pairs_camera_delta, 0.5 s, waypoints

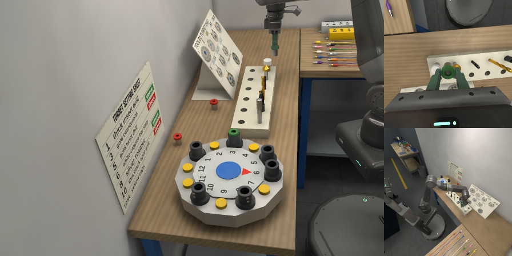R 354 -352 1552, 11 82 56, -24 57 -78, 33. Base. Camera 895, -13 -79 -60

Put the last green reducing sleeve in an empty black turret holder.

position x=-59 y=+103 z=-161 rotation rx=-2.1 ry=+0.0 rz=+0.5 grip=-15 | base forward=+0 left=+0 turn_left=+0.0
